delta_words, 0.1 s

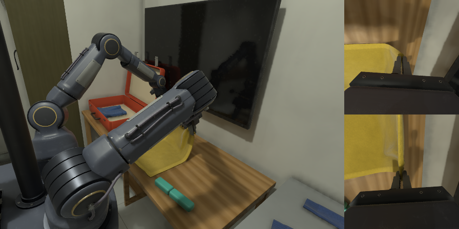R 130 438 833, 26 93 27, 74 -37 56, 6. L 10 433 1008, 33 93 18, 74 -38 56, 4. Base. Camera 581, 2 39 92, 100 -6 0

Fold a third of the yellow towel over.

R down 1 near 1 tipaway 0 open 1 L left 1 tipaway 0 open 2 B500500500
